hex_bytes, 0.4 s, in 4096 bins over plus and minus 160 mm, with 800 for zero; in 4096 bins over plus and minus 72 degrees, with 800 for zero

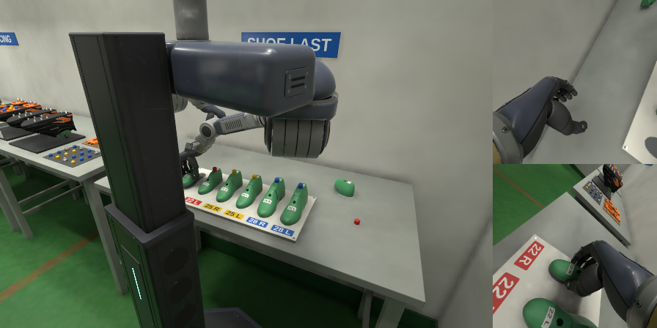R -224 500 894, 0 100 0, -89 0 45, 35, tips 15 22 124, 21 72 125, 4 72 126, -12 68 122, -28 68 109. L -127 390 1092, 0 100 0, -88 0 -48, 60, tips 15 -9 125, 21 -84 125, 4 -84 125, -12 -85 122, -28 -87 109. Base. Camera 545, 0 45 89, 100 0 0

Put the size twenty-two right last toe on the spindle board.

7FD7FF86E800800800CAB8008008008008008008008008008008008008008008008008008008008008005F5800800800800800800800800800800800800800800800800800800
